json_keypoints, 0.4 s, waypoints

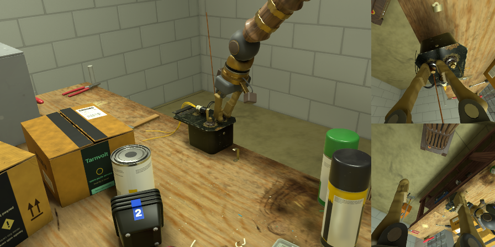R 362 22 379, 0 0 -100, 0 100 0, 100. L 562 300 100, 31 -18 -93, 49 87 0, 15. Camera 322 1119 468, 36 -83 -42, -93 -37 -6
{"right": {"points": [362.5, 22.1, 498.9, 362.4, -38.3, 379.1, 362.3, 81.7, 378.7]}, "left": {"points": [524.8, 321.6, 211.9, 570.6, 315.7, 99.7, 553.5, 285.2, 99.8]}}

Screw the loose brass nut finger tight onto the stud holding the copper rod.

{"right": {"points": [362.9, 21.5, 498.7, 362.9, -38.8, 378.8, 362.8, 81.2, 378.6]}, "left": {"points": [518.6, 299.3, 213.4, 561.6, 316.0, 101.3, 561.3, 281.1, 101.4]}}
